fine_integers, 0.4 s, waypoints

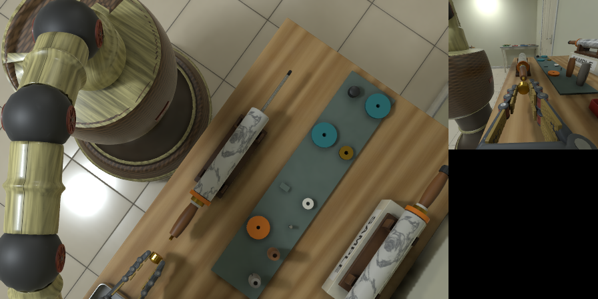R 405 -316 71, 4 98 -21, 100 -4 0, 26. Base. Camera 467 -99 1352, -6 7 -100, 83 56 -1
40520,-31566,7054,-13937,-13484,-11271,2589,0,0,0

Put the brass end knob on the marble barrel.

40786,-28639,7101,-13940,-13490,-11262,1829,2,-4,-1
